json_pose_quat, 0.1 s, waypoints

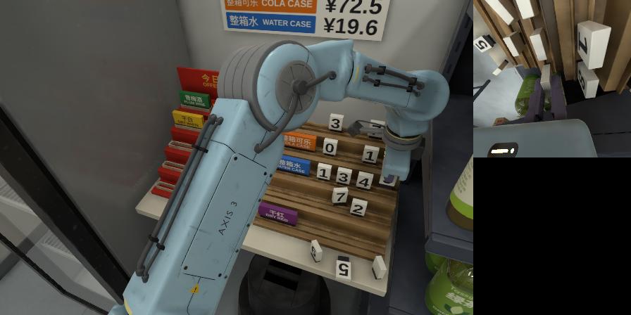R 621 -240 155, 0 -1 -100, 100 0 0, 11. Base. Camera 78 -176 678, 63 36 -69, 41 -91 -11
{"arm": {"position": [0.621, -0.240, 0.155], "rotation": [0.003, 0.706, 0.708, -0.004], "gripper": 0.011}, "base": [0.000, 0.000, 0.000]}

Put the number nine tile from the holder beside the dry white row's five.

{"arm": {"position": [0.621, -0.236, 0.170], "rotation": [0.001, 0.705, 0.709, -0.003], "gripper": 0.007}, "base": [0.000, -0.001, 0.000]}
